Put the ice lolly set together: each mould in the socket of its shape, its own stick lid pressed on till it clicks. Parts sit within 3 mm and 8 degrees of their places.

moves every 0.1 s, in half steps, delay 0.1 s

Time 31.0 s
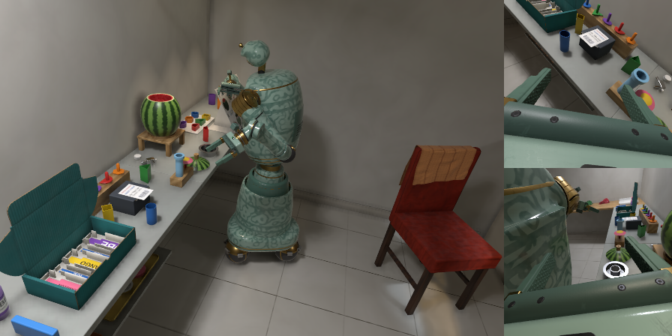C530 R484653720500507400400492500110e528689815 L472671569420549466459497591110e560688624

hold
R502496499 L502496499e506492501
R502486499e503482500 L502486499e516474498
R502472499e506468501 L502474499e525456494
R503460500501500502500e507454500 L503462500501500502500e527444490
R503452500e507446500 L504452499e524444488
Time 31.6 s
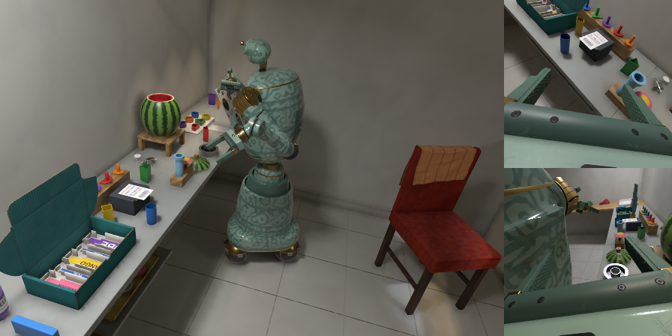C530 R484650720500507400400492500110e528685815 L472668568420549466459497591110e563683623

R502444499e502444499 L509444496501500504500e516452488
R502448499e503448498 L511448495502500506500e510462493
R500456500e508452497 L509454496502500506500e508468497
R500462500e511456495 L508460497e504470499
R500458500e509454496 L508458497502500503500e505468497
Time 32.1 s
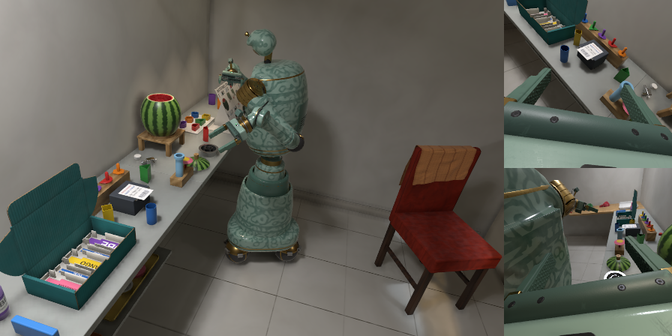C530 R484635720500507400400491499110e530671815 L474653568418546467460494591110e567670621

R500460500e509454496 L508458497503500505500e506468498
R500460500e509454496 L509458496e504468499
R500456500e508452497 L509456496501500504500e504466499
R500456500e508452497 L508456497501500504500e506466498
R500460500e508454497 L508458497502500503500e505466497
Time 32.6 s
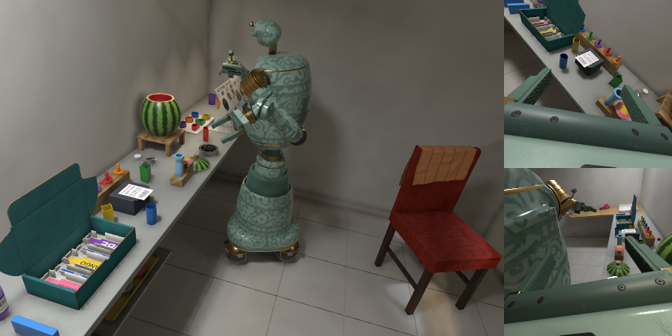C530 R484624720500507400400491499110e532659813 L477641567416544468460491591110e568662620

R500460500e508454497 L508456497502500503500e505466497
R500458500e505454497 L507454495501500504500e505466497
R500460500e507456495 L505458497501500504500e504466499
R498468501499500498500e511458495 L504468499e503470505
R498482501e510468498 L504480499e500478507
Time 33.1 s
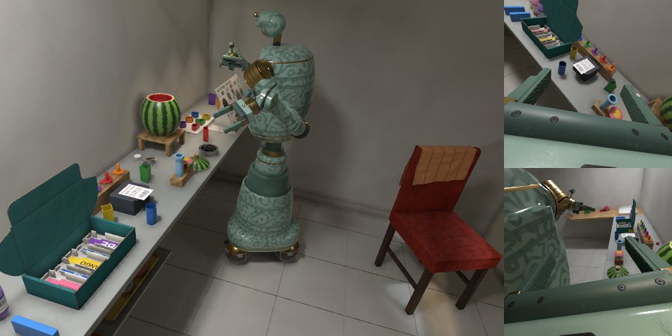C530 R484613720500507400400491500110e534646812 L478630566415541468460488591110e570652619

hold
hold
hold
hold
hold
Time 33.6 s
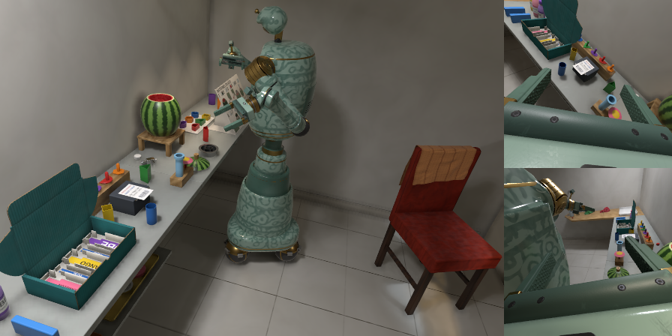C530 R484612720500506400400492499110e535642812 L478629566415541468460488591110e570650620

R500498500
B500504502
B500509504
B500514507
B500520509
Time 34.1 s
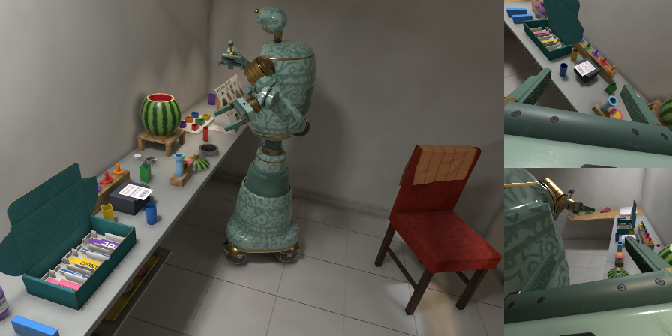C530 R483612717501506400400492499110e534642810 L479628563415541467460488591110e570650619

B499525512
L499500498 B499530514
B499535516
B499539518
B499542520
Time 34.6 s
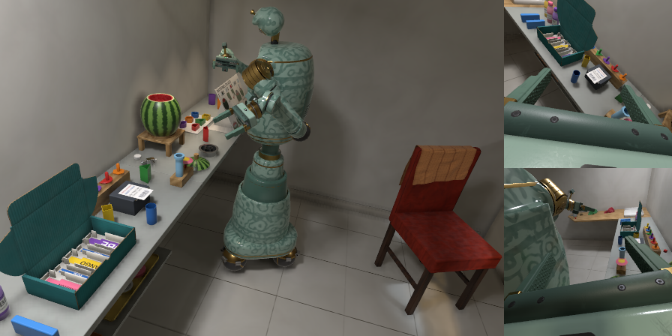C530 R476612699506506400401492494110e523642796 L480628545417541463455488589110e568650606

B499545521
B498548522
B498551524
B498553525
B499553525
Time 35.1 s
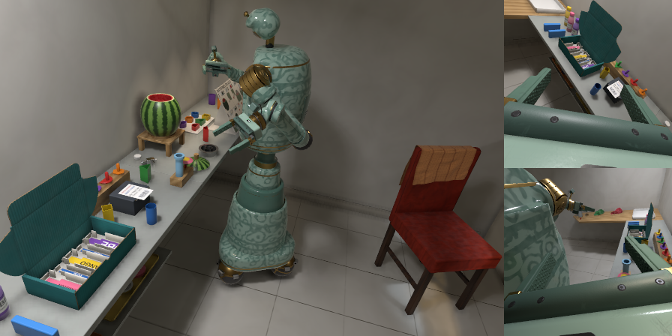C530 R468612669514506401401492485110e507642770 L484629515420541456448488584110e567650584

B499553525
B498554525
B498553525
B498551524
B498550523
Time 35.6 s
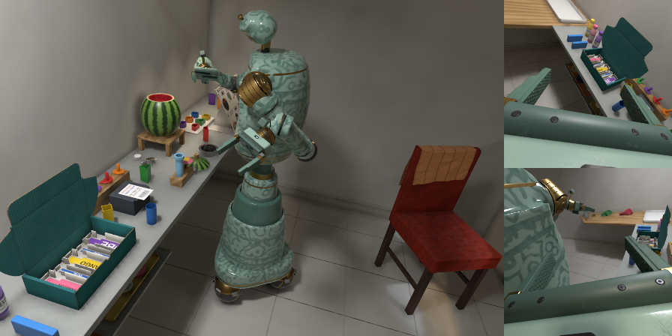C530 R461612633523507403403492476110e490642738 L492629482425541449440488579110e568650559

B499548522
B499544521
B499540519
B499537517
B499533515
